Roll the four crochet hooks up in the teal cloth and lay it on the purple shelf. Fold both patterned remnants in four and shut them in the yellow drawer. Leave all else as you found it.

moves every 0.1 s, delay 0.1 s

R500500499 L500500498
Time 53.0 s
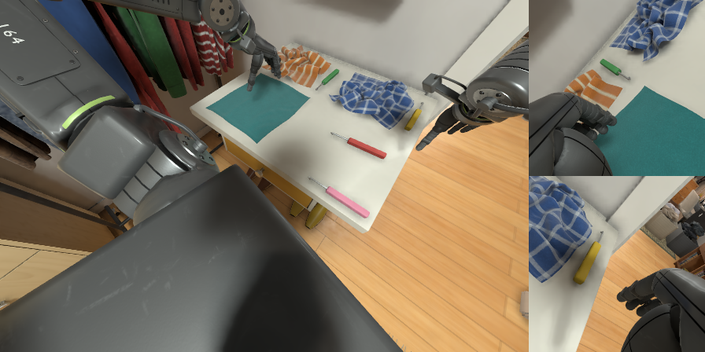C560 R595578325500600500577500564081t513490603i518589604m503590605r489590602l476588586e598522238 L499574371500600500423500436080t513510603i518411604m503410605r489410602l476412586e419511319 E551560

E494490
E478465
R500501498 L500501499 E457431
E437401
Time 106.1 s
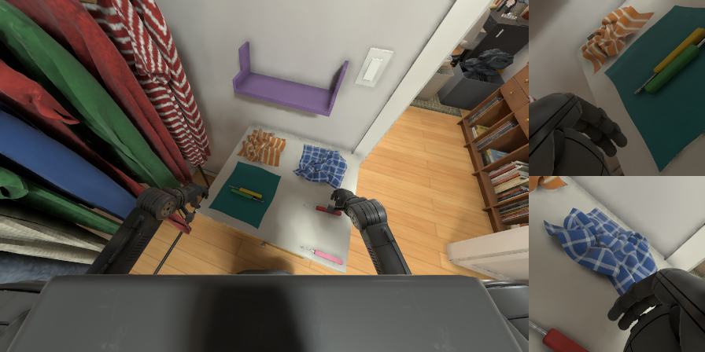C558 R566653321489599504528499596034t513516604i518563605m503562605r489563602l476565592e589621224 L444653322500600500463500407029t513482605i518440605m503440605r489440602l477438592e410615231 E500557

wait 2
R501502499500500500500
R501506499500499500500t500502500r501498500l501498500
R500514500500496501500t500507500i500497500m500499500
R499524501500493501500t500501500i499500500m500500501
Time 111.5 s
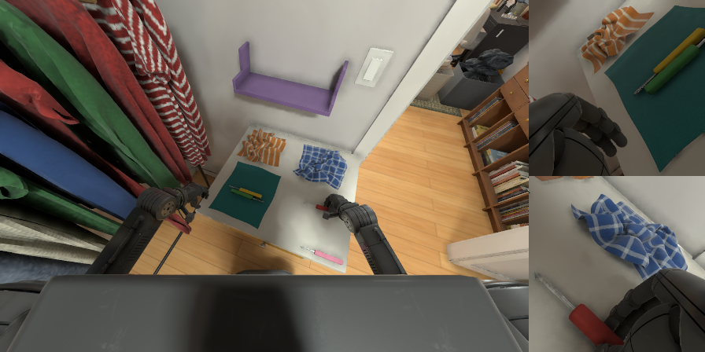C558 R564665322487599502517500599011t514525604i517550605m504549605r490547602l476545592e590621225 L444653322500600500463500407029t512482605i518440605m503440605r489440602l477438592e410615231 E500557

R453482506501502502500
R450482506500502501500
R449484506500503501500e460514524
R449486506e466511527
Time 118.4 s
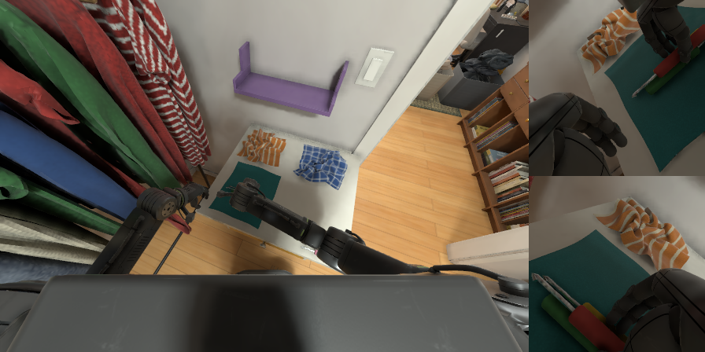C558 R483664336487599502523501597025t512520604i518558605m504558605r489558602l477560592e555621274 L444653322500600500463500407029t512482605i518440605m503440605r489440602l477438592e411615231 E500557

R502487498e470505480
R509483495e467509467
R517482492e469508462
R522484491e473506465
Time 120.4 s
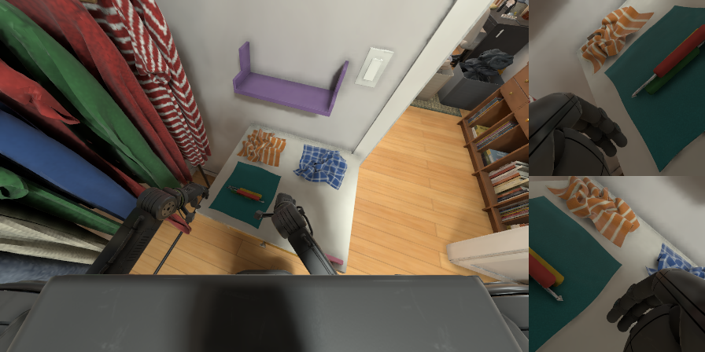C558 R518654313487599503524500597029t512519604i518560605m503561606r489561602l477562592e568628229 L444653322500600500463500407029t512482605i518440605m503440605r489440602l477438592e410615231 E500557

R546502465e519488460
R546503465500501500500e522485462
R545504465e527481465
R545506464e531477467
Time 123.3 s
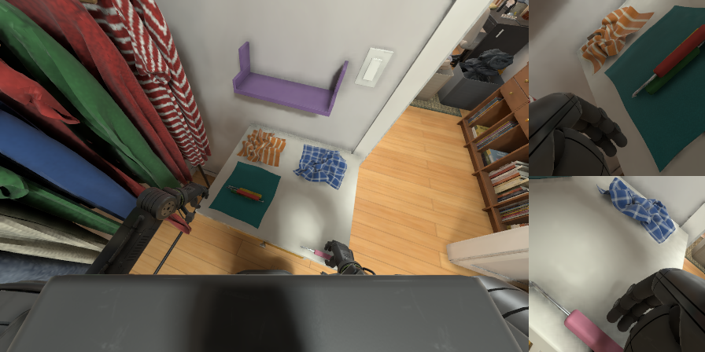C558 R557666279487599504525500597029t512519604i518560605m503561606r489561602l477562592e601598196 L444653322500600500463500407029t512482605i518440605m503440605r489440602l477438592e410615232 E500557

Re489509499
R502504499
hold
hold
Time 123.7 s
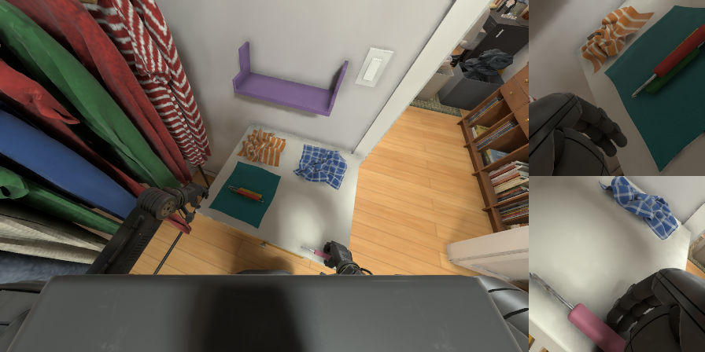C558 R557668279487599504525500597029t512519604i518560605m503560605r489561602l477562592e601598196 L444653322500600500463500407029t512482605i518440605m503440605r489440602l477438592e410615232 E500557

hold
Rt500505500i500495500m500495500r500495500l500496500
hold
Ri500495500r500495500l500496500
Rt500504500i500494500m500495500r500495500l500495500
Rt500504500i500495500r500495500l500495500
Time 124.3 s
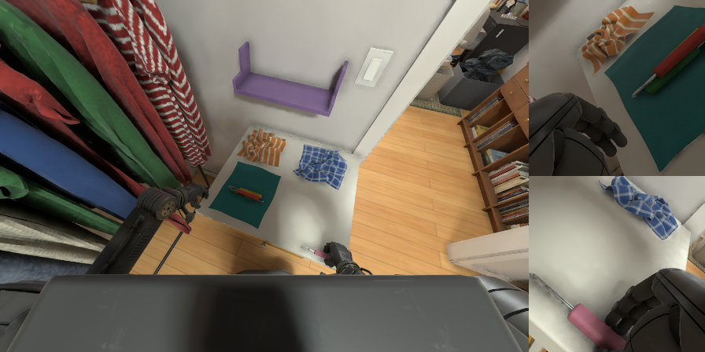C558 R557668279487599504525500597020t512523604i518556605m503556605r489556602l477558592e601599196 L444653322500600500463500407029t512482605i518440605m503440605r489440602l477438592e410615232 E500557

Ri500494500m500495500r500495500l500495500
Rt500499500i500499500m500495500r500495500l500495500
Rt500499500r500495500l500495500
Rm500495500r500495500l500494500
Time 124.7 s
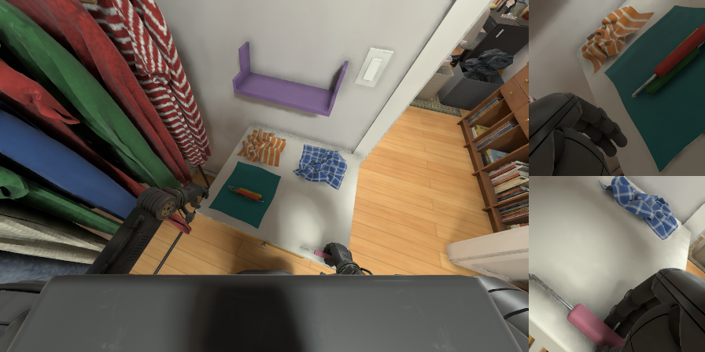C558 R557668279487599504525500597014t512525605i518552606m503551605r489550602l477552592e601599196 L444653322500600500463500407029t513482605i518440605m503440605r489440602l477438592e410615232 E500557

Rt501506499i500496499m500501500r500496500
Rt501512497i500493498m500500499
Rt501517495i499491497m500499499
Rt501517495m500498499r500498499
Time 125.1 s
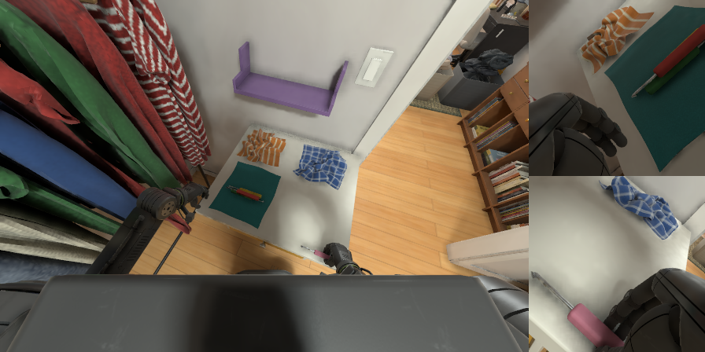C558 R557668279487599504525500597012t513525605i518550605m503550605r489546603l477547592e601599196 L444653322500600500463500407029t512482605i518440605m503440605r489440602l477438592e410615232 E500557

Ri499491497m500497499r501497499
hold
Ri500490497
Rt500515495
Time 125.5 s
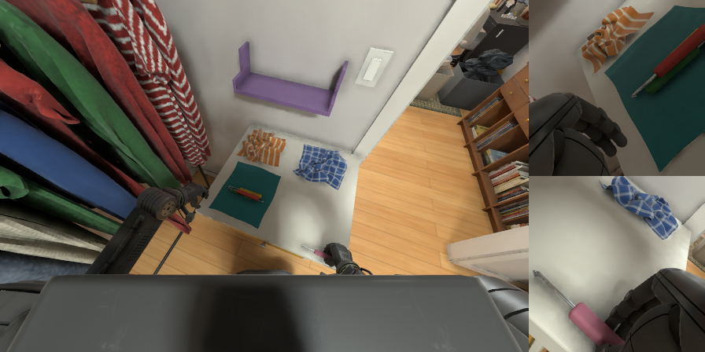C558 R557668279487599504525500597011t513526605i517550606m503549605r490546603l477546592e601599196 L444653322500600500463500407029t512482605i518440605m503440605r489440602l477438592e410615232 E500557

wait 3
R501499499
R501496499
R500492501
R497489504
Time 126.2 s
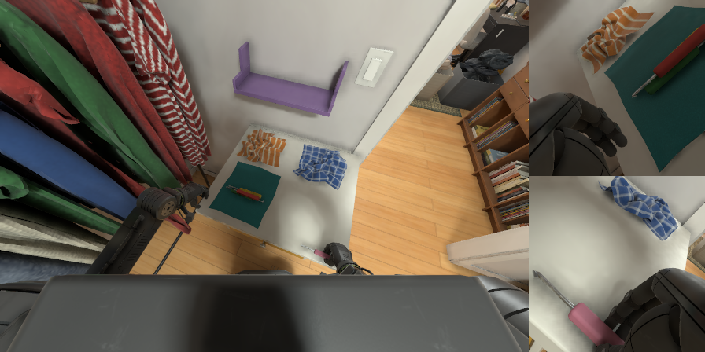C558 R557667279487599503525500597011t513526604i518551606m503549605r490547603l477546592e601598196 L444653322500600500463500407029t512482605i518440605m503440605r489440602l477438592e410615232 E500557

R487487515500499501500
R477487526
R471487535
R468487537500499500500
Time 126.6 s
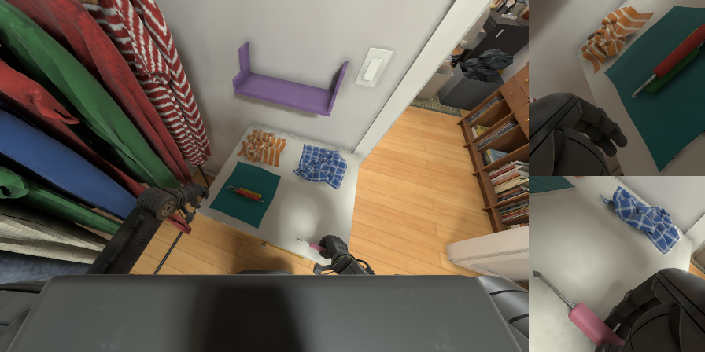C558 R551663285486599503525500597011t513526604i518551606m503549605r490547603l477546592e600602199 L444653322500600500463500407029t512482605i518440605m503440605r489440602l477438592e410615232 E500557

R468487538
R467487537
R467488537
R467489537500499500500
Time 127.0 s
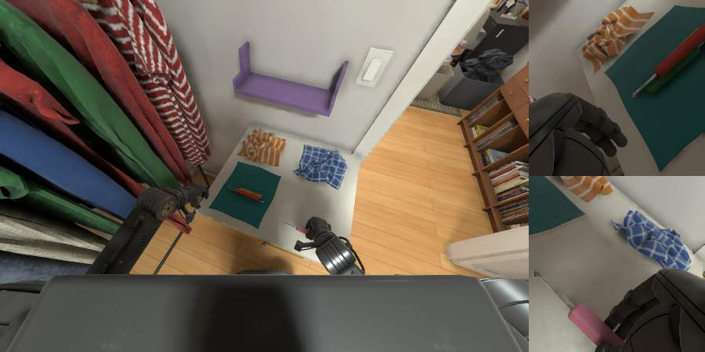C558 R539658299487599503524500597011t513526604i518551606m503549605r490547603l477546592e589616210 L444653322500600500463500407029t512482605i518440605m503440605r489440602l477438592e410615232 E500557

R465493536
R463496535t499515495r500496498
R461499533
R461500533
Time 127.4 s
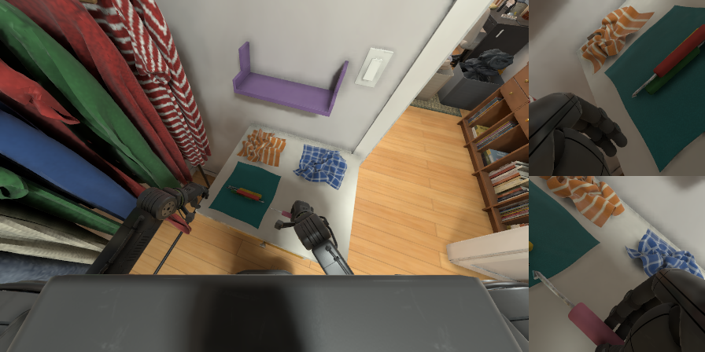C558 R527655311487599503524500597011t513526604i518551606m503549605r490546602l477546592e576625223 L444653322500600500463500407029t512482605i518440605m503440605r489440602l477438592e410615231 E500557

R460500533
R461500533
R460500532500499501500e455502545
R460500532e464498551
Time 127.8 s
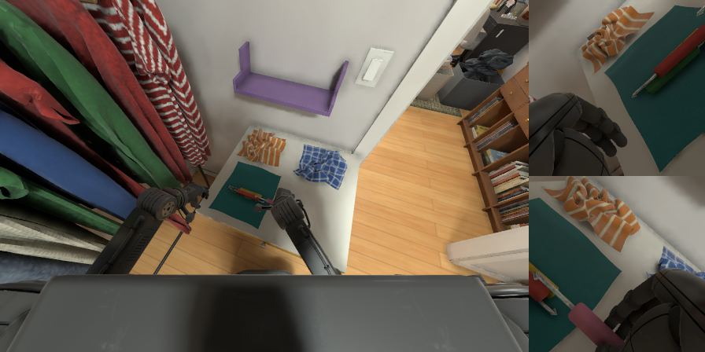C558 R512655323487599503523501597011t513526604i518550606m503549605r489546602l477546592e561629236 L444653322500600500463500407029t512482605i518440605m503440605r489440602l477438592e410615231 E500557

R461501532e469494555
R462501532500500500500e470490554
R466503526e473489548
R471505519e478488541
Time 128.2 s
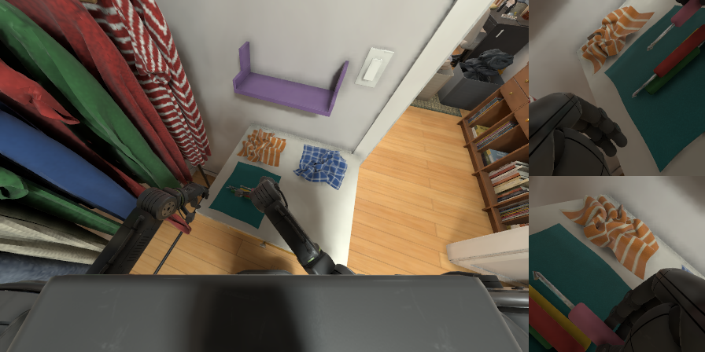C558 R498655334487599502523501597011t513526604i518550606m503549605r489546602l477546592e553628252 L444653322500600500463500407029t513482605i518440605m503440605r489440602l477438592e411615231 E500557

R476508513e482489535
R479509510t498515495e483488531
R483508507e484489526
R487506505e484490521
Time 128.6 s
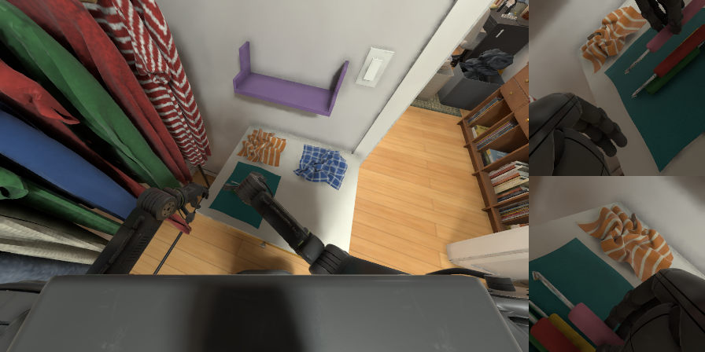C558 R488657339488599502523501597011t512526604i517550606m503549605r489546602l477546592e550625263 L444653322500600500463500407029t512482605i518440605m503440605r489440602l477438592e411615231 E500557

R493504502e485492515
hold
hold
hold
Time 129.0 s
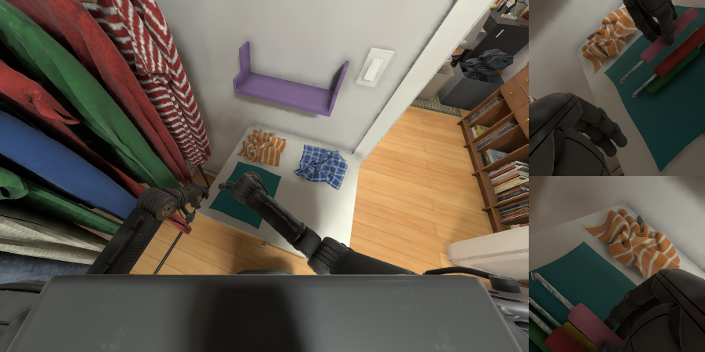C558 R485658340487599502523501597011t512526604i517550606m503549605r489546602l477546592e549624267 L444653322500600500463500407029t512482605i518440605m503440605r489440602l477438592e411615231 E500557

hold
hold
hold
R502500499
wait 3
R501502500
R501503500e490494511
R501504500e493494513
R502506499e494494514
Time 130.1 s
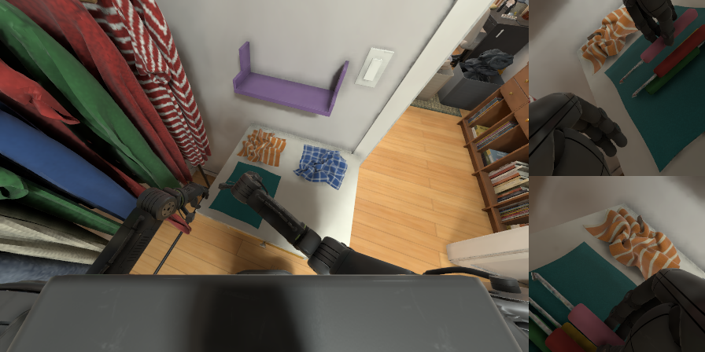C558 R485659341487599502523501597011t512526604i517550606m503549605r489546602l477546592e550623269 L444653322500600500463500407029t512482605i518440605m503440605r489440602l477438592e411615231 E500557

R503507499e493494513
R503507499e492493512
R502506500e492493512
Re491493512
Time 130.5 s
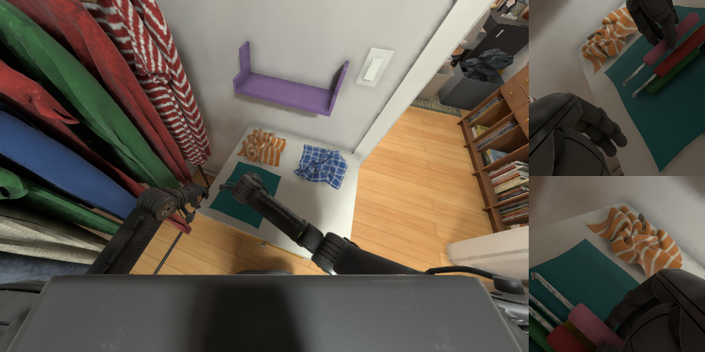C558 R486661341487599502523501597011t512526604i517550606m503549605r489546602l477546592e552623271 L444653322500600500463501407029t512482605i518440605m503440605r489440602l477438592e411615231 E500557

R502503499
hold
hold
Rt499511497i500493498r501497499
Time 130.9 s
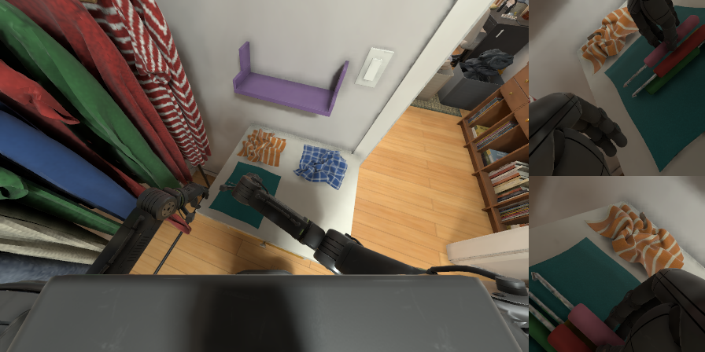C558 R486661341487599502523501597011t512526604i517550606m503549605r489546602l477546592e553622272 L444653322500600500463500407029t512482605i518440605m503440605r489440602l477438592e411615231 E500557

Rt500504499i500498499m500499500r500499500
Rt500499500i500501500m500501500r500501500l500501500
Rt500499500i500501500m500502500r500501500l500502500
Rt499498500i500502500m500502500r500502500l500503500
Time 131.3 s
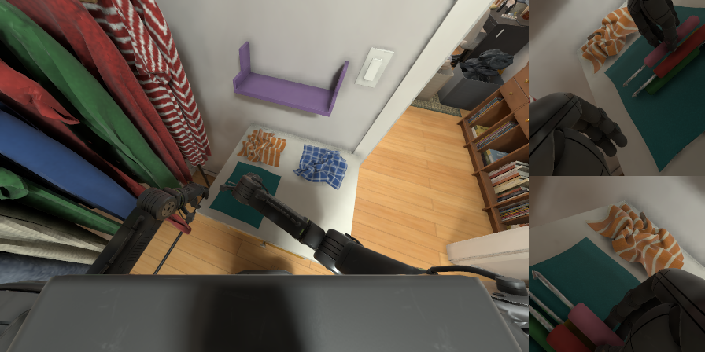C558 R486661341487599502523501597013t513525605i518552606m503550605r489547603l477547592e553622272 L444653322500600500463500407029t512482605i518440605m503440605r489440602l477438592e411615231 E500557

Rt499497500i500502500m500503500r500503500l500503500
Rt499494500i500506500m500505500r500506499l500506500
Ri500504499m500505500r500508499l499510500
Rt500495500r500507500l500509500
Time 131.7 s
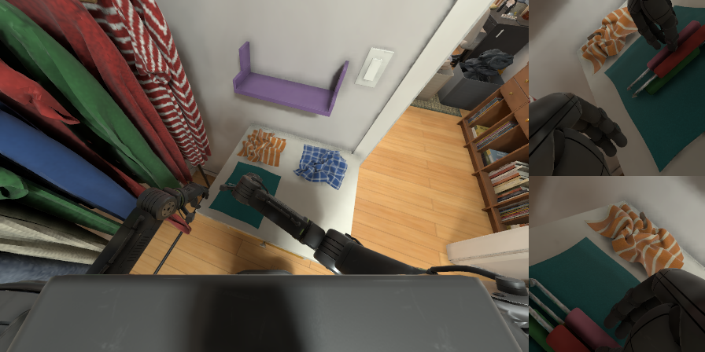C558 R486661341487599502523501597020t512522604i518556606m503554605r489552602l477552592e553622272 L444653322500600500463500407029t512482605i518440605m503440605r489440602l477438592e411615231 E500557

hold
Rt500497500
hold
hold
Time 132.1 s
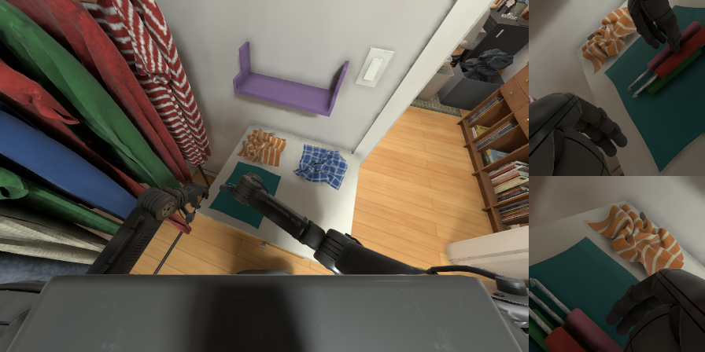C558 R486661341487599502523501597025t512520604i518557605m503557605r489557602l477559592e553622272 L444653322500600500463500407029t512482605i518440605m503440605r489440602l477438592e411615231 E500557

hold
Rt501499500
Rt501500501
hold
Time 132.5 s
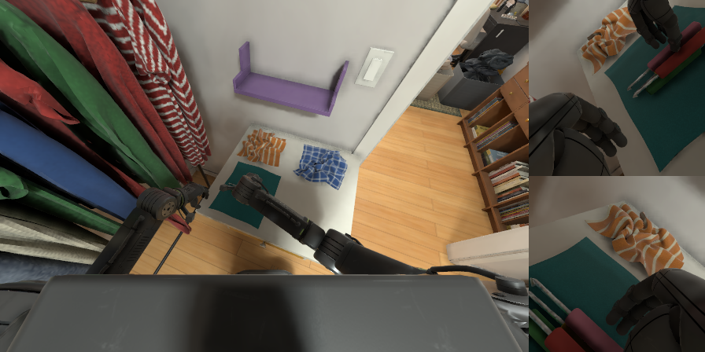C558 R486661341487599502523501597025t513519604i518557605m503557605r489558602l477559592e553622272 L444653322500600500463500407029t512482605i518440605m503440605r489440602l477438592e411615231 E500557

hold
hold
hold
R501498499e488495509
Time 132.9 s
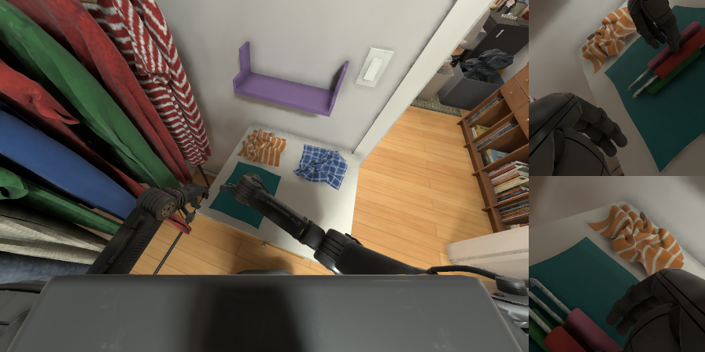C558 R486661341487599502523501597024t513520605i518557605m503557605r489558602l477559592e553622272 L444653322500600500463500407029t512482605i518440605m503440605r489440602l477438592e411615231 E500557

R501493499e488495508
R502488496t500499500e478500494
R504484491t500501500e466506473
R510484476500502500500e459511448
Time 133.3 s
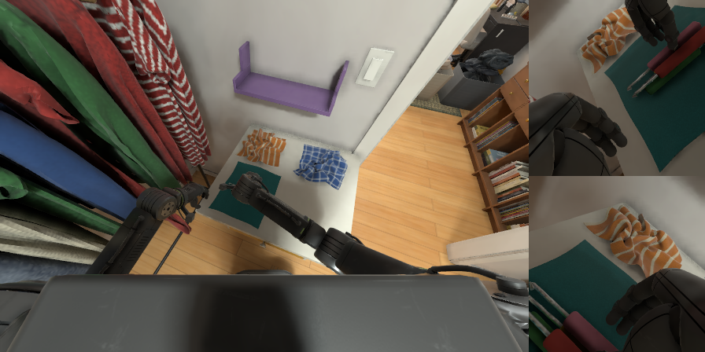C558 R485658340487599502523501597025t513520605i518557605m503557605r489558602l477559592e551623269 L444653321500600500463500407029t512482605i518440605m503440605r489440602l477438592e410615231 E500557

R514488470501503500500e462509444
R513494476e472504462
hold
R504501496500501500500
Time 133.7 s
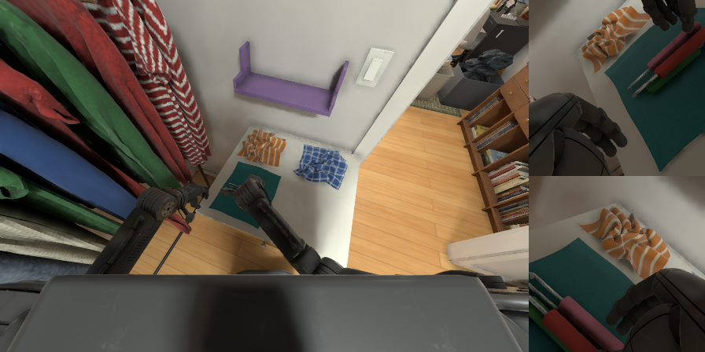C558 R489654333487599503525500597024t513521605i518557605m503557605r489558602l477559592e545627254 L444653322500600500463501407029t512482605i518440605m503440605r489440602l477438592e411615231 E500557

hold
hold
hold
R504501493501498498500t500497499i500503500m500504500r500504500l500503500 L504503499500502501500i500499500m500499500r500499500l500499500
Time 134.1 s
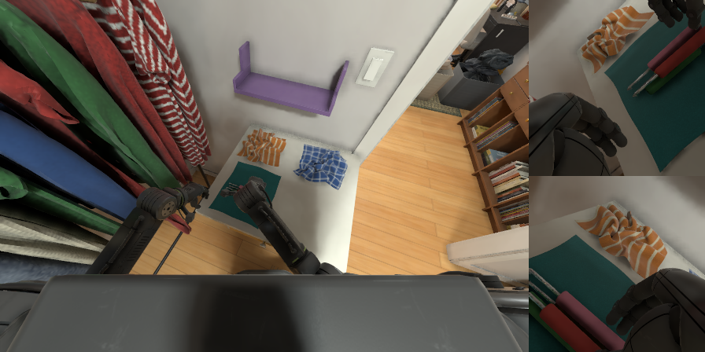C558 R489654332487599503525500597024t513521605i518557605m503557605r489558602l477559592e544627252 L444653322500600500463500407029t512482605i518440605m503440605r489440602l477438592e411615231 E500557

R506502487501495496500 L507506500500505500500
R509503479502491494500t500498500r500503500 L509510501500509500500
R512504472503488493500 L512513501500512500500
R513505468504487491500 L513514501500514500500
